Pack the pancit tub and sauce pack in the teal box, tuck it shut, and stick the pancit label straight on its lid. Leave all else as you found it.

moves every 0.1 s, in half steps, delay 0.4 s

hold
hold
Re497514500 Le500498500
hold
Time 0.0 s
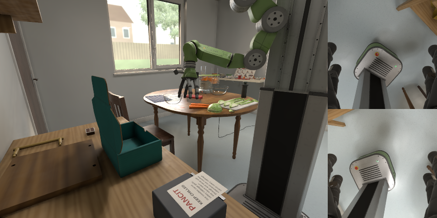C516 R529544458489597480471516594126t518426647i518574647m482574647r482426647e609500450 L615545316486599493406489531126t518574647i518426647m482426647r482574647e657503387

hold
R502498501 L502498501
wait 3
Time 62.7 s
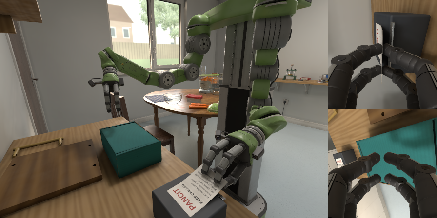C516 R446541399517579441478561576004t519490647i518510647m482510647r482490647e498522470 L525563325421532447526595517000t519505646i518493646m482494646r482505645e609554427

L453464550
L441484573
L434494586499502502500
L435498589
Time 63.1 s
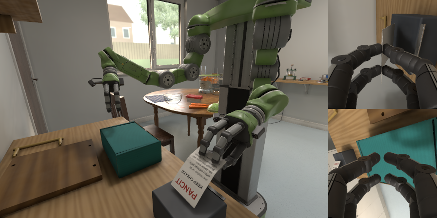C516 R447541399517579441478562576004t519490647i518510647m482510647r482490647e498522470 L523549325423537449531593521000t519505645i518493646m482494646r482505645e607552421

L435500589499502502500
L435500589499502502500
L433500587
L433500587499502502500
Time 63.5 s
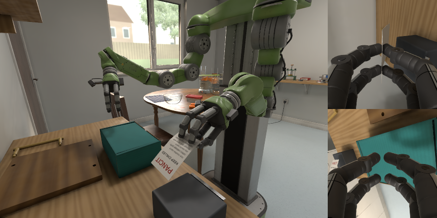C516 R447541399517579441478561576004t519490647i518510647m482510647r482490647e498522470 L511545338424540449534591522000t519505645i518493646m482494646r482505645e609551420

L432500589
L434500590500502503500
L436500587i500512494m500512494r500491496
L441502580
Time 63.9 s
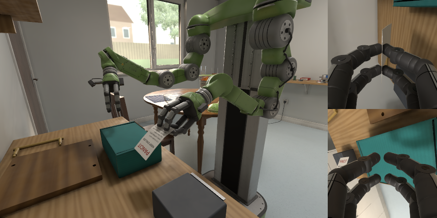C516 R447541399517579441478561576004t519490647i518510647m482510647r482490647e498522470 L498545354423539449533592521000t519505645i518493646m482494646r482505645e609551417

L447506575
L453512570
L460518565
L467518555
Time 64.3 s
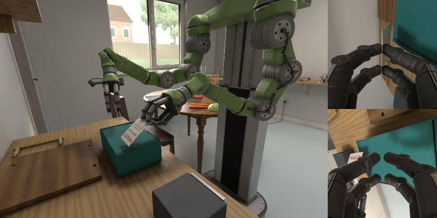C516 R446541399517579441478561576004t519490647i518510647m482510647r482490647e498522470 L482545375423538450532592521000t519505646i518493646m482494646r482505645e601551414

L482512534
hold
hold
hold
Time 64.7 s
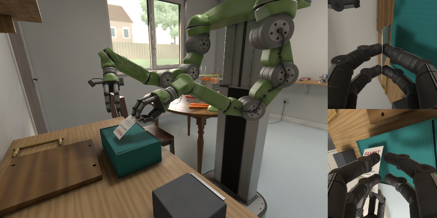C516 R446541399517579441478562576004t519490647i518510647m482510647r482490647e498522470 L471548390422538450532592521000t519505646i518493646m482494646r482506645e592551415

L503498500499500502500
L502500501
L502512501
R505502496 L503524500501500498500
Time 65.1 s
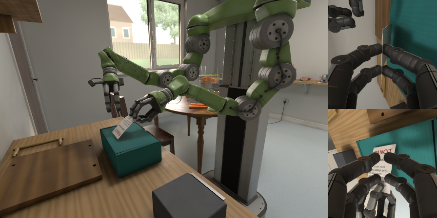C516 R446541400517579441478562576004t519490647i518510647m482510647r482490647e498522470 L469550394422538450532592521000t519505646i518493646m482494646r482506645e590551416

R515522476 L506528502506500492500
R526546455500502500500e521516485 L508524503509500484500e496500499
R531558441 L506522502513500479500e479496502
R531558441499502502500 L506522502515500476500e470492500
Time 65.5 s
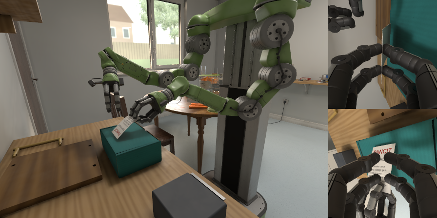C516 R446541400517579441478562576004t519490647i518510647m482510647r482490647e498522470 L469550394422537450531593520000t519505646i518493646m482494646r482506645e590551416

R527550453499502502500 L505522504517500473500
R522542467 L505520504517500473500
R514534481 L503510502510500483500
R508530493 L503502502505500494500
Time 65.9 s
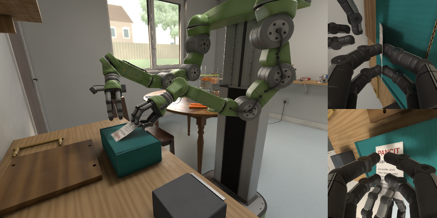C516 R451549392517579441479562576004t519490647i518510647m482510647r482490647e502525467 L470557394426548452540588526000t519505646i518493646m482494646r482506645e589551416

R504528501500502500500
R505524504
R505518504m500501500
R504516501m500503501
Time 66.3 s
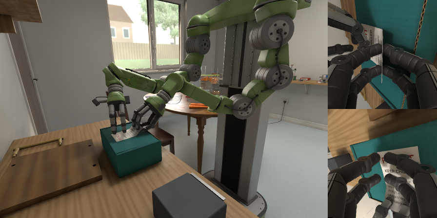C516 R455559384516579441479562576004t519490647i518510647m482510647r482490647e505529465 L470561395435564458554577534000t519505646i518493646m482494646r482506645e583549416

Ri500504501m500505502
Ri500505502m500506502
Ri500506502m500507503 L503496500501500498500t500495498i500509496m500509496r500493497
Ri500507502m500508503 L501496498506500492500t500498499i500503499m500503499r500498499
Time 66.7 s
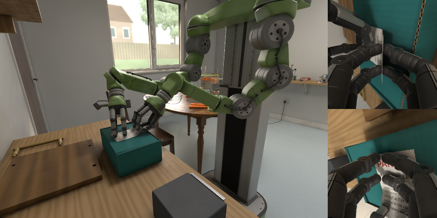C516 R455562384515579440479562576001t519490647i518507646m482506645r482490647e506531465 L470561395436564458554576535000t519505646i518493646m482494646r482506645e583549416

Ri500508502 L498494499509500484500t500501500i500499500m500499500r500501500
Rm500509503 L497494498513500479500t500501500i500499500m500499500r500501500
Ri500508503 L498496496515500479500i500500499m500500499r500499500
Ri500509503m500509503 L498496496514500481500i500500499m500499500r500500499
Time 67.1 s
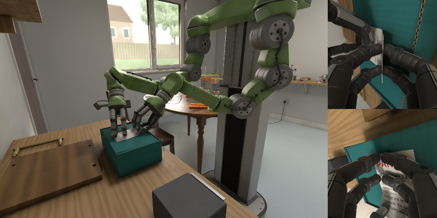C516 R455562384515579441480561576000t519490647i518506645m482506645r482490647e506530465 L471562395436565459555576535000t519505646i518493646m482494646r482506645e582548416

Rm500510503 L498498496513500479500t500502500i500498500m500498500r500502500
Ri500509503 L497498498513500479500t500507500i500494500m500494500r500507500
Ri500510503m500510503 L498498496511500481500t500506500i500497500m500497500r500506500
Rm500511503 L497498498511500486500t500509500i500494500m500494500r500509500
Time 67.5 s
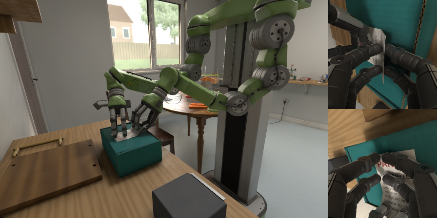C516 R455562384515579441479561576002t519490647i518508646m482507646r482490647e506530465 L470561395445576465564565541000t519507646i518492646m482492646r482507646e575544415

L500498497509500487500i500496501r500508501
Ri500510504m500511503 L501498498507500488500t500508501i500495501m500495501r500509501
Ri500511504m500511503 L503494500506500489500t500507501i500496501m500496501r500509501
Rm500512503 L504496501506500492500t500506500i500497500
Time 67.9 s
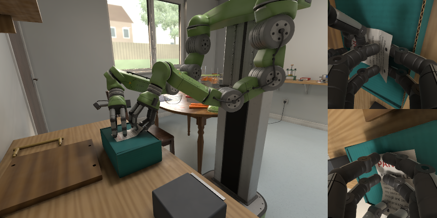C516 R455562384515579440479561576002t519490647i518508646m482508646r482490647e506530465 L470561395456585472572552546008t519512646i518488646m482488646r482512646e567539414

L506496502505500494500t500506500i500497500m500497500r500508501
Ri500512504 L508496503504500495500t500502500
L506496502502500497500t500499500i500497500m500497500r500509500
Rm500512504 L505496504502500497500t500497500r500508500
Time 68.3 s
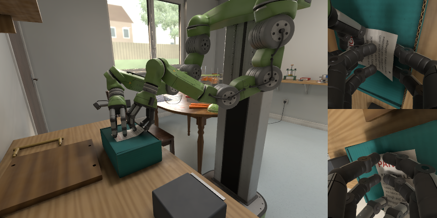C516 R455562383515579440480562576003t519490647i518508646m482508646r482490647e506530465 L469561394464590477576543549020t519519647i518483647m482483647r482518646e562535413

Ri500512504 Lt500499500i500497500m500497500r500500499
Rm500512504 L502500501501500498500r500497500
Ri500512504 L503500500501500498500t500502500i500497500m500497500
Rm500513504 L503498500502500497500i500498500
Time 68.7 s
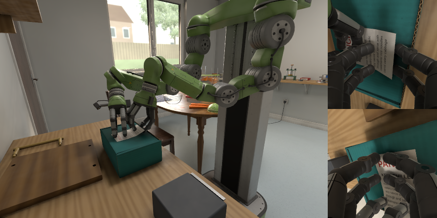C516 R455562383515579440480562576003t519490647i518509646m482509646r482490647e506530465 L470561395467592479577539550027t519523646i518480647m482480647r482524647e561534412

L502498501t500503500i500498500m500498500r500501500
L503498502501500498500t500502500
Ri500513504 L506498502500500497500t500502500i500498500m500498500r500502500
Li500498500m500498500r500502500
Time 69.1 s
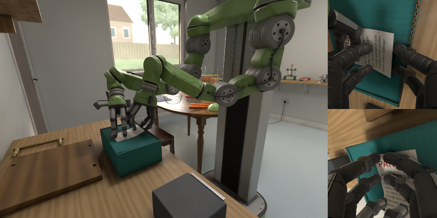C516 R455562383515579440479562576003t519490647i518509646m482509646r482490647e506530465 L471561395469593480578537550030t519523646i518477647m482477647r482524647e561533412

L503498502t500502500i500497500m500497500r500503500
L506498505t500503500i500497500m500497500r500503500
Rm500513504 L511496506500500503500
L512496507499500504500t500504500i500496500m500496500r500503500
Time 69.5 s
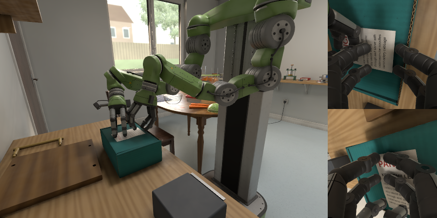C516 R455562383515578440479562576003t519490647i518509646m482509646r482490647e506530465 L471560395470594481579535551034t519525646i518475647m482475647r482525647e560532412

L512496507498500503500
Ri500514504m500514504 Lr500502500
hold
L500500500
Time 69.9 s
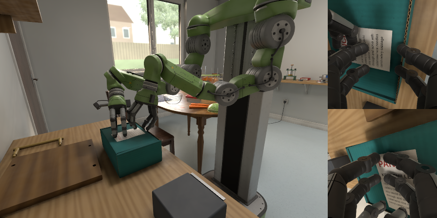C516 R455562383515578440480562576004t519490647i518509646m482509646r482490647e506530465 L473560396470593481579536551041t519528647i518472647m482472647r482528647e561533412

hold
R506518502 L506498502499500502500t500502500i500497500m500497500r500503500
R520516493 L529488511494500508500t500508500i500492500m500492500r500509500
R535516486 L553476522490500517500t500513500i500487500m500487500r500514500
R549516491 L567468520489498522500t500516500i500484500m500484500r500517500
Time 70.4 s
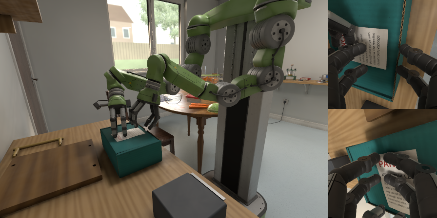C516 R455562383515578440479562576004t519490647i518510646m482510647r482490647e506530465 L474559397469593480578537550047t519531647i518469647m482469647r482531647e563534413

R554516505 L567462510493494522500t500517500i500482500m500482500r500518500
R551516518e522514511 L556456492498490523500t500514500i500485500m500485500r500514500e557522500
R548516526e535524526 L545452476502486524500i500491499m500491499
R541516528i500511503m500510503e534526528 L541450465507482525500
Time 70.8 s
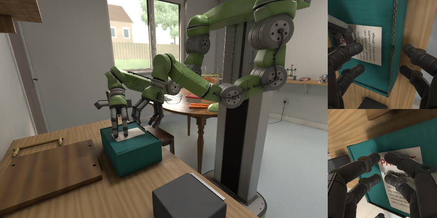C516 R457562382515579440480562576005t519490647i518511647m482511647r482490647e507531465 L479557400463590476576544549061t519539647i518462647m482462647r482538647e570537414

R533516532i500510503e528522526 L538446461508480526500
R514514538m500509503e516512522 L537442460508480526500
R496514542i500510503e505508521 L534448463508482523500
R481512543m500509503e495502516 L522468477505488514500
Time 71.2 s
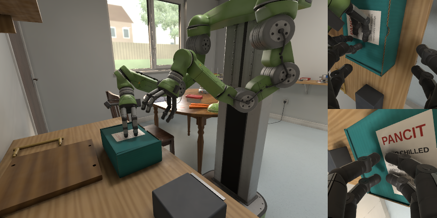C516 R465562384515579440479562576006t519490647i518512647m482513647r482490647e514535469 L490549400451582472566556550096t519556647i518444647m482444647r482556647e584542415

R473512537e489500512
R465512521i500510503m500509502e480494500
R460512500m500509502e471490489
R456510485
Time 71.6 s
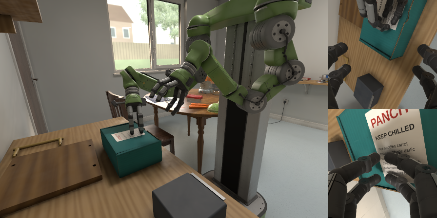C516 R469562391515578440479562576005t519490647i518511647m482511647r482490647e518538473 L498536391439573469544564563100t519558647i518442646m482442646r482557647e592543414

R458510479i500511504m500509503
R461508479m500508503
R463500483
R470480500500500500500
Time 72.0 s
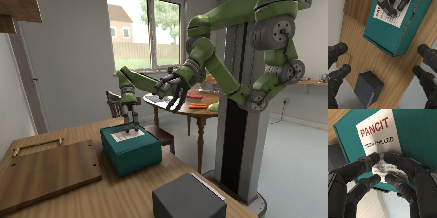C516 R463562395516578440480562576004t519490647i518510646m482511647r482490647e514536473 L499535390439572468542564564100t519558647i518442646m482442646r482557647e593543414

R479456522498498503500t500497500i500512503m500509502r500497500
R487438545496492509500t500492500i500513500m500507499r500492500
R493432564492486514500t500487500i500507497m500507498r500487500
R491430576490484517500t500484500i500508497m500510498r500483500
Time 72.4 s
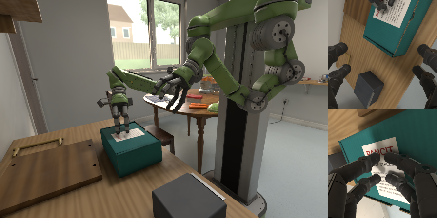C516 R455561391516579440480562576005t519490647i518511647m482513648r482490647e507531469 L499535390439572468542564564100t519558647i518442646m482442646r482557647e592543414

R491430580490482517500t500483500i500510498m500513499r500482500
R489430582490480517500t500483500i500514499m500516499r500482500
R490436577490482517500t500483500i500517500m500517500r500482500
R495458551494488511500t500483500i500518500m500518500r500481500
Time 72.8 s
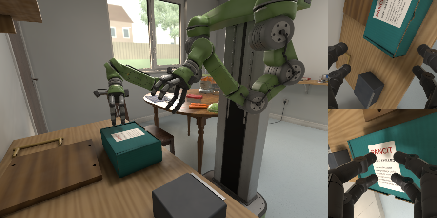C516 R451551398515578439472563573027t519482647i518525649m482522648r482483647e505528472 L499535389439572468542564564100t519558647i518442646m482442646r482557647e593543414

Rt500483500i500518500m500518500r500481500
R502496501t500488499i500513499m500513499r500487499
hold
Rt500497500
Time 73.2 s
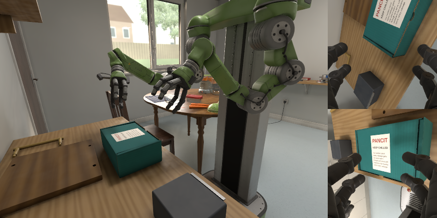C516 R448537415513574434456564563064t519460647i518539647m482539647r482461647e505525481 L499535390439572468542564564100t519558647i518442646m482442646r482557647e593543414

Ri500501500r500499500
R503498502
L504498501
hold
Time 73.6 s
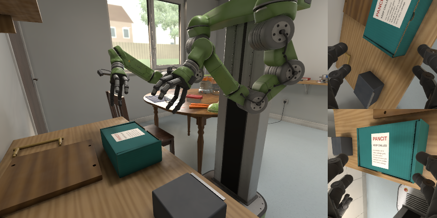C516 R448535417513574434453563562098t519443646i518557647m482557647r482443647e504524481 L499535389439572468542564564100t519558647i518442646m482442646r482557647e593543414

R503498500
hold
hold
hold
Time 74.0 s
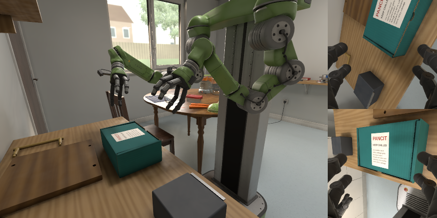C516 R448535417513574434453563562101t519441647i518558646m482558646r482442647e504524481 L499535390439572468542564564100t519558647i518442646m482442646r482557647e593543414

hold
hold
hold
hold
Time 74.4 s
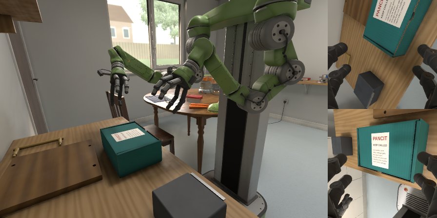C516 R448535417513574434453563562101t519441647i518558647m482558646r482442647e504524481 L499535389439572468542564564100t519558647i518442646m482442646r482557647e593543414

hold
hold
hold
hold
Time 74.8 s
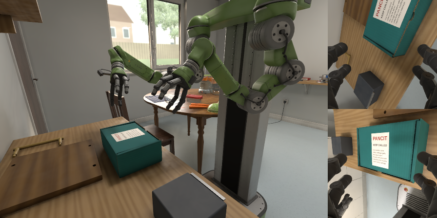C516 R448535417513574434453563562101t519441647i518558647m482558646r482442647e504524481 L499535390439572468542564564100t519558647i518442646m482442646r482557647e593543414

done
